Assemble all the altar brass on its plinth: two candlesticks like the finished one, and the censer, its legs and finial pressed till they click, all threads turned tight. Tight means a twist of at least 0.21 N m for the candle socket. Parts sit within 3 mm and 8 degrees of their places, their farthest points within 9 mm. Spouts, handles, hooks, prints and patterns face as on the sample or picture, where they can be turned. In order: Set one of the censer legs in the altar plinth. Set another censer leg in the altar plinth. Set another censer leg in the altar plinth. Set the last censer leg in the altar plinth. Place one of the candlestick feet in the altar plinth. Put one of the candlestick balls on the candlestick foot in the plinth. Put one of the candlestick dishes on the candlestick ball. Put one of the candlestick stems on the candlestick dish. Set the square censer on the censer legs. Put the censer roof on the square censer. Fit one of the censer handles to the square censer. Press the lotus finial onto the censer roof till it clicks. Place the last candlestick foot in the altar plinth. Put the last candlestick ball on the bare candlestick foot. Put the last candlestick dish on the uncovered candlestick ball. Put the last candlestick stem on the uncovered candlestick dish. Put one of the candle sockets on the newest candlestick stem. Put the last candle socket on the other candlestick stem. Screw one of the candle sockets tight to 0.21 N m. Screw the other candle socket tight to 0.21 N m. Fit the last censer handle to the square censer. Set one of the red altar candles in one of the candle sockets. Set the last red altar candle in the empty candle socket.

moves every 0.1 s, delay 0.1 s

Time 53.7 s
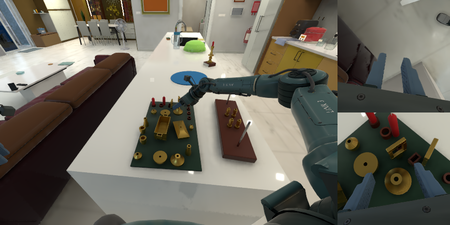C538 R514608402446574539559501581067e583541323 L369594310500600500559500419026e371533235 E478538

R500506500
R500513500501501500500
R500520500
R500523500
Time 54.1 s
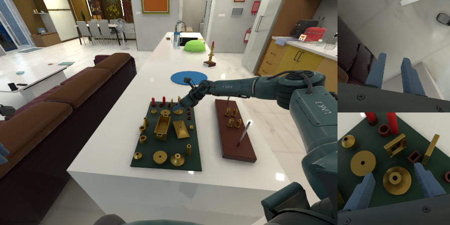C538 R514612402446574540560501580067e583543323 L369594310500600500559500419026e371533235 E478538

R500519500
R499512500
hold
hold
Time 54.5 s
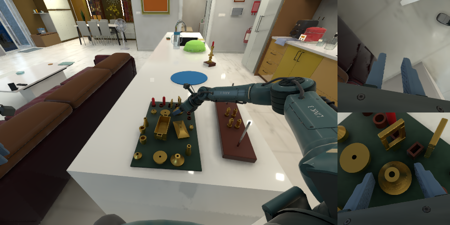C538 R514618402446574540560501580067e581547324 L369594310500600500559500419026e371533235 E478538

R500500500
R500500500500500500460
R500500500500500500460
R500500500500500500460
R500500500500500500460
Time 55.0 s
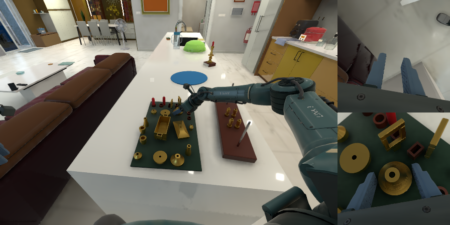C538 R514618402446574540560501580055e581547324 L369594310500600500559500419026e371534235 E478538

R500500500500500500490
R500500500500500500490
R500496500500500500490
R500489500
R505476501500501500500
